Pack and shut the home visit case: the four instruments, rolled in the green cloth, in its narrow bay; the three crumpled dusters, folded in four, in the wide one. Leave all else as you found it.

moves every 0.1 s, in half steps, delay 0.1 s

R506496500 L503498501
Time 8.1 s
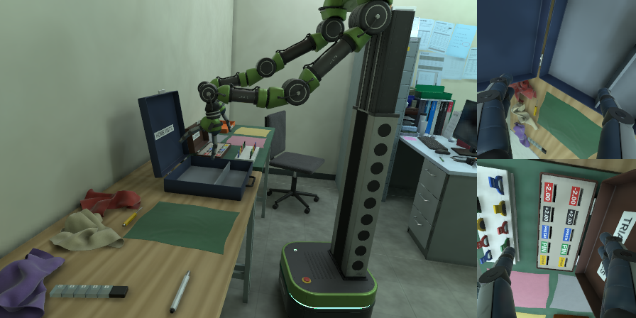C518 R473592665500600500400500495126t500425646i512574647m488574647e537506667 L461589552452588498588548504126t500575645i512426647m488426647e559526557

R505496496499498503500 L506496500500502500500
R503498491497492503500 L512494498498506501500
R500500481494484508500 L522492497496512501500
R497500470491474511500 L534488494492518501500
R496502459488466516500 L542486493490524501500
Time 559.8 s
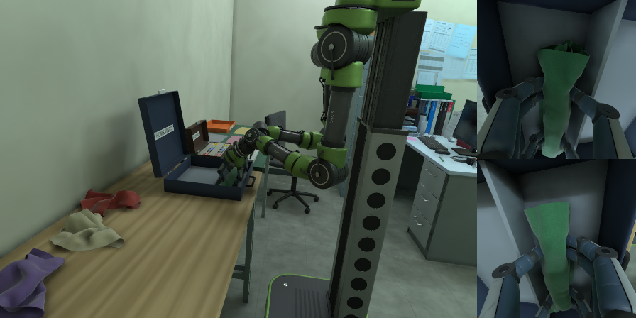C518 R501626583483599498597516481026t500477645i512521648m488520647e613580591 L495626552484598508403483520024t500522646i512481647m488480647e577582479

hold
hold
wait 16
Rt500514495i500488495m500488496 Lt500486495i500509496m500511496
Rt500505498i500497498m500497498 Lt500496498i500501499m500503499
Rt500498500i500503499m500503499 Lt500503500i500495500m500496500
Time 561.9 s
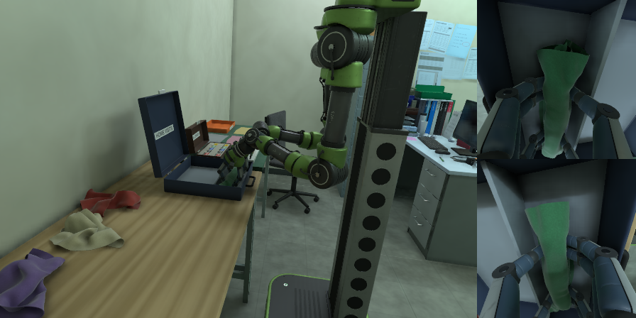C518 R501626583483598498597517481026t500477645i512521648m488520647e613580591 L495626553485598508403483520024t500522646i512481647m488480647e577582479

Rt500497500i500504499m500504499 Lt500505500i500494500m500495500
Rt500496501i500504500m500504500 Lt500505500i500494500m500495500
Rt500497500i500503500 Lm500497500
Rt500499500i500501500 Lt500501500i500499500
hold
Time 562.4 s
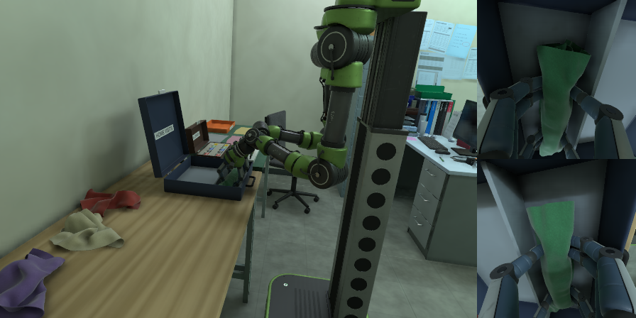C518 R501626583483598498597517481034t500474646i512525647m488525646e613580591 L495626552484598508403483520034t500526645i512475647m488475647e577582479

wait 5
Rt500498500i500503500m500503500 L502498499t500504501i500497500m500497500
R502496499 L502496499t500505501
R502494499t500498500 L504494499m500498500
R502492499 L504492499t500505500i500499500
R502492499 L504492499
R502492499 L504490499
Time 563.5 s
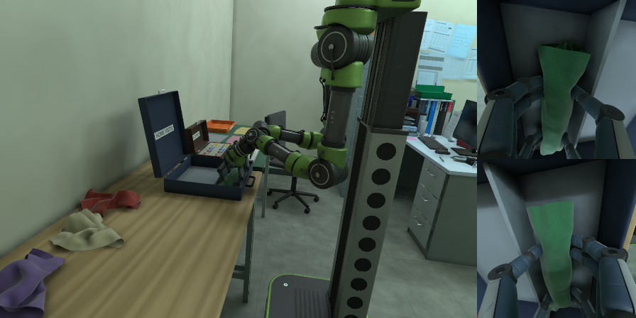C518 R501625583483598498597517481039t500471646i512528647m488528647e613580591 L495626552484598508403483520040t500529646i512472647m488472647e577582479

L504492499
R502494499 L506494498t500499500
Lt500498500
L504498499
Lt500498500
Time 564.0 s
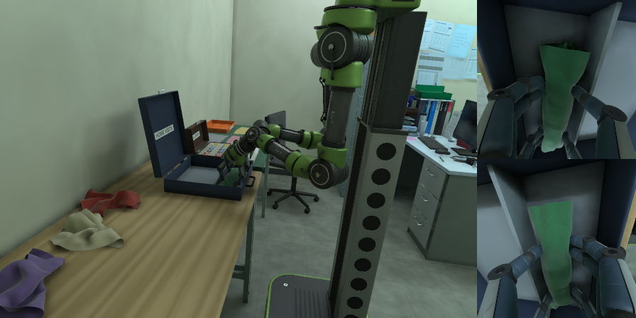C518 R501624583483598498597517481040t500471646i512528647m488528647e613580591 L496624552484598508403483520041t500531646i512472647m488472647e577582479

hold
hold
R504498499t500493500i500507500m500507500 L502496499t500507500i500493500m500493500
R504496499
R504494499 L504492499
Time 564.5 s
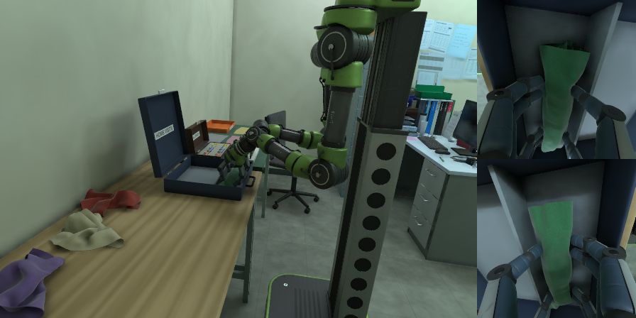C518 R501624583483598498597517481048t500467646i512532647m488532647e613580591 L496624552484598508403483520048t500534646i512468647m488468647e577582479

R504492499t500497500 L504492499
R504490499 L504490499
R504490499 L504490499
R504490499 L504488499
R504490499 L504490499
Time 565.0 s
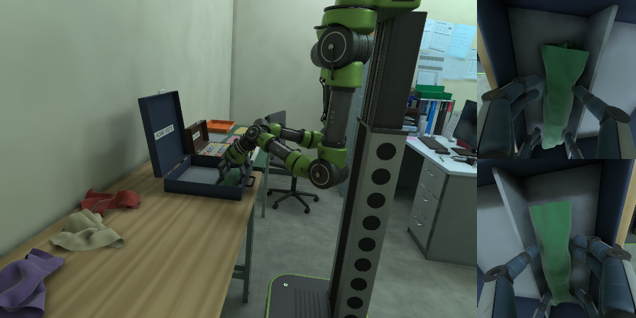C518 R502623583483598498597517481053t500464646i512534647m488535647e613580591 L496623552484598508403483520053t500536646i512465647m488465647e577582479

R504490499 L504490499
R502492499
hold
hold
L502498499
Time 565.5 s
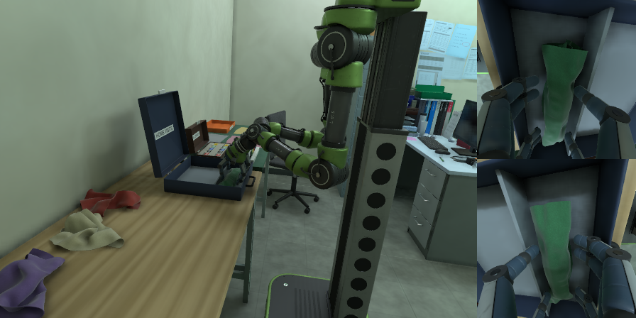C518 R502621583483598498597517481053t500464646i512535647m488535647e613580591 L497621552484598508403483520053t500536646i512465647m488465647e577582479

R502498499
hold
hold
hold
hold
